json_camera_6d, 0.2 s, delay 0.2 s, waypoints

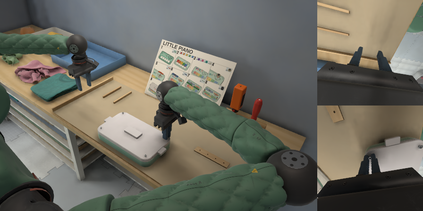R 33 122 1076, -1 81 59, -63 45 -63, 8. L -353 -94 1259, -1 81 59, -63 46 -63, 43. Camera 802, 1 -81 -59
{"right": {"position": [0.033, 0.122, 1.076], "rotation": [0.777, 0.379, -0.502, -0.629, 0.452, -0.632], "gripper": 0.008}, "left": {"position": [-0.353, -0.094, 1.259], "rotation": [0.779, 0.378, -0.500, -0.627, 0.456, -0.632], "gripper": 0.043}}

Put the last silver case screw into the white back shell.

{"right": {"position": [0.032, 0.122, 1.076], "rotation": [0.776, 0.384, -0.500, -0.630, 0.453, -0.631], "gripper": 0.016}, "left": {"position": [-0.353, -0.094, 1.258], "rotation": [0.786, 0.370, -0.495, -0.618, 0.459, -0.638], "gripper": 0.043}}
